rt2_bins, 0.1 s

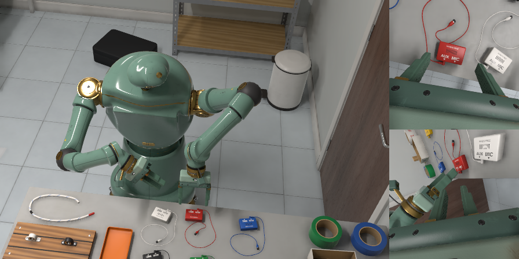R 585 115 122, 17 85 -50, -10 -49 -87, 26. L 610 246 75, 37 2 -93, 5 -100 0, 87. Camera 1660 275 1533, -70 -3 -71, -10 99 5

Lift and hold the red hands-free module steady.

0 128 128 128 128 128 128 195 129 129 124 127 127 127 54
